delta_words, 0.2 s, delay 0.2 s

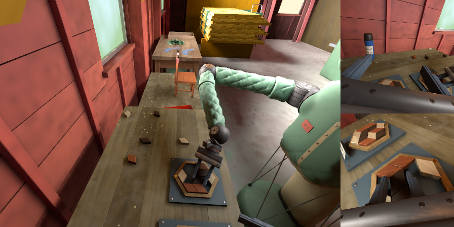R 139 619 392, -45 57 -69, -84 0 55, 41. L 155 418 112, -87 11 49, 50 12 86, 110. Base. Camera 657, 2 59 81, 100 -3 0

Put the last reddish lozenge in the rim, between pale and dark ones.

R left 1 up 16 tipaway 0 open 12 L right 0 tipaway 0 B500500500
